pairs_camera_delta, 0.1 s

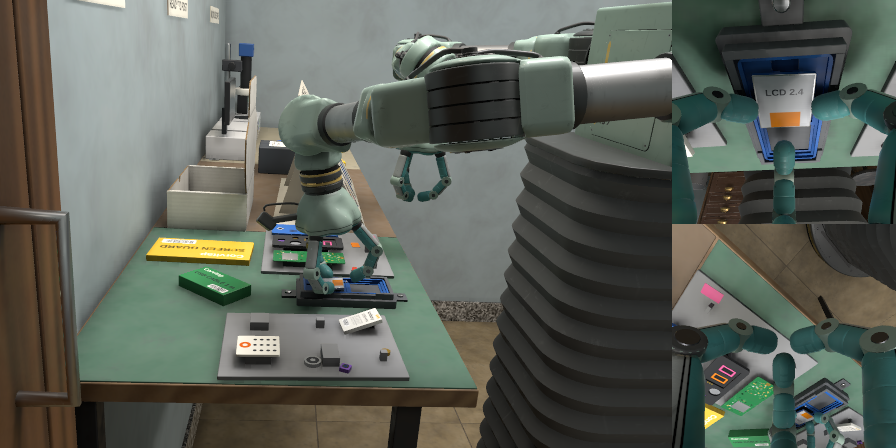R 140 -44 1084, -7 95 29, 30 30 -90, 12, tips 0 -14 133, 12 7 133, -12 7 133. L 4 90 900, 15 94 31, -51 -20 84, 41, tips 0 31 133, 25 -15 132, -22 -13 131. Base. Camera 1235, 7 -95 -29

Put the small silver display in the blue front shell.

R: position x=+0 y=+0 z=+0 grip=+1 thumb thumb_x=+0 thumb_y=+0 thumb_z=+0 index index_x=+0 index_y=+0 index_z=+0 middle middle_x=+0 middle_y=+0 middle_z=+0 | L: position x=+1 y=-2 z=-1 rotation rx=-0.1 ry=+0.0 rz=-0.1 grip=+2 thumb thumb_x=+0 thumb_y=+2 thumb_z=+1 index index_x=+0 index_y=+0 index_z=+0 middle middle_x=+0 middle_y=+0 middle_z=+0 | base forward=+0 left=+0 turn_left=+0.0
